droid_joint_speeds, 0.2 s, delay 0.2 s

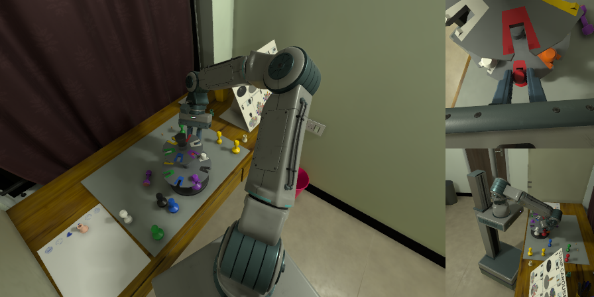R joints 55 51 59 97 -21 77 56, 494 -68 123, -35 36 -86, 72 69 -1, 20. Torso joints 558. Base. Camera -10 110 697, 56 -34 -75, -52 -85 0

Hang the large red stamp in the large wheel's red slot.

[-0.02, 0.02, -0.02, 0.01, -0.01, -0.03, 0.01, 0.86, 0.000, 0.000, 0.000, 0.00]
